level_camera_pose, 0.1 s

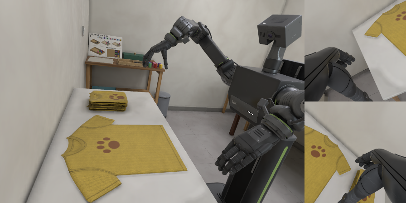R 40 157 817, 0 100 0, -97 0 -24, 81, tips 13 -10 103, 18 89 104, 3 90 105, -11 90 102, -24 88 86. L 259 285 382, -2 99 15, 93 -4 36, 81, tips 13 10 103, 18 -89 104, 3 -90 105, -11 -90 102, -24 -88 86. Base. Camera 472, 6 37 93, 99 -15 0
R510539454500600500403500476081t500500500i500500500m500500500r500500500l500500500 L565571346498599515593496536081t500500500i500500500m500500500r500500500l500500500 B500500500

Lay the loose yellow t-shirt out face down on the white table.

L558582354499597524592492538081
